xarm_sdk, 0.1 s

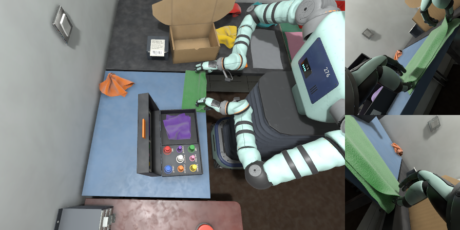R 426 -229 25, 32 -23 -92, 94 -8 34, 28, tips 13 19 105, 18 60 105, 3 59 105. L 432 -22 24, 41 -13 -90, -82 39 -42, 29, tips 13 -19 104, 17 -60 105, 3 -60 105. Base. Camera 600 379 870, -2 -39 -92, -100 1 2
right.set_servo_cartesian([426.3, -228.9, 25.3, 159.6, 11.0, 80.9])
right.set_gripper_position(296)
right.move_thumb(12.9, 19.0, 104.5)
right.move_index(17.8, 59.9, 104.9)
right.move_middle(3.3, 59.5, 105.1)
left.set_servo_cartesian([432.1, -22.1, 24.3, -154.9, 3.0, -114.0])
left.set_gripper_position(303)
left.move_thumb(12.7, -18.7, 104.2)
left.move_index(17.4, -59.8, 105.2)
left.move_middle(3.4, -60.3, 104.9)
base.move(0.0, 0.0, 0.0)

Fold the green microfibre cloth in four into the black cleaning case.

right.set_servo_cartesian([415.0, -229.0, 27.4, 159.6, 11.0, 80.9])
right.set_gripper_position(294)
right.move_thumb(12.7, 18.5, 104.7)
right.move_index(17.9, 59.8, 104.9)
right.move_middle(3.3, 59.4, 105.0)
left.set_servo_cartesian([420.2, -22.0, 27.2, -154.9, 3.0, -114.0])
left.set_gripper_position(300)
left.move_thumb(12.6, -18.8, 104.2)
left.move_index(17.4, -59.5, 105.1)
left.move_middle(3.4, -60.4, 104.6)
